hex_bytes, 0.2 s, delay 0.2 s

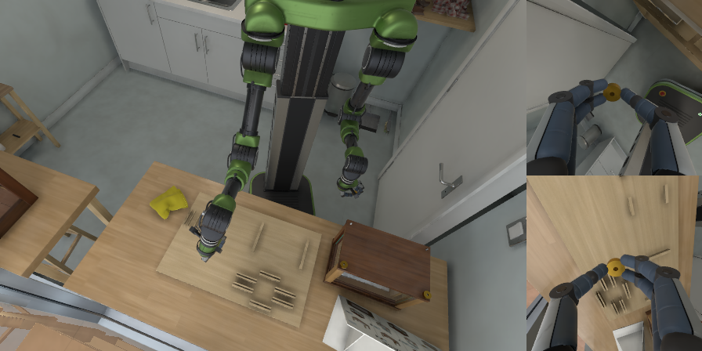R -116 1001 332, 5 98 20, 53 -20 83, 17, tips 0 -17 145, 12 17 146, -12 17 146. L 501 1109 649, 55 83 7, -80 55 -25, 17, tips 0 17 145, 12 -17 146, -12 -18 147. Base. Camera 2038, 5 83 55, 100 -6 0

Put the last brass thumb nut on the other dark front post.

80D822718800800800FB28008118078007E77F38007F380081477B73C800800800FB6800800800800800800800800800800800800
